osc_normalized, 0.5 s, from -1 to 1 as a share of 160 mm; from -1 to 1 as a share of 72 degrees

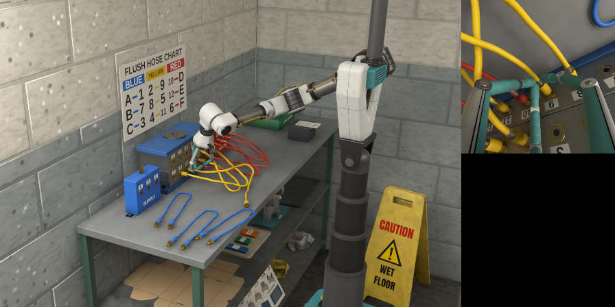R 665 86 57, 38 -10 -92, 77 59 25, 8, tips 0 -11 197, 14 3 198, -4 -5 194. Base. Camera -649 1847 1027, 50 -78 -38, -84 -54 1

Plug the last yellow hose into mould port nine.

[-0.063, -0.011, 0.105, -0.009, 0.004, 0.013, 0.31, 0.000, -0.141, 0.023, 0.148, 0.083, 0.031, -0.153, 0.094, 0.032, 0.002, 0.001, 0.000]
